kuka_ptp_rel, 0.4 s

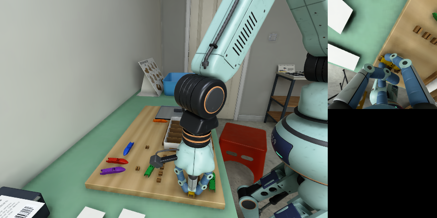R joints -37 37 104 -9 33 135, 378 305 841, 1 0 -100, 0 -100 0, 23, tips 0 27 106, 14 7 150, -14 7 150. Torso joints 274. Base. Camera 378 592 1181, 21 -90 -39, -97 -22 -2

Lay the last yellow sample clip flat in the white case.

PTP_REL {A1 1.78, A2 -5.49, A3 -1.91, A4 6.19, A5 10.92, A6 -20.58}
GRIP(7.6)
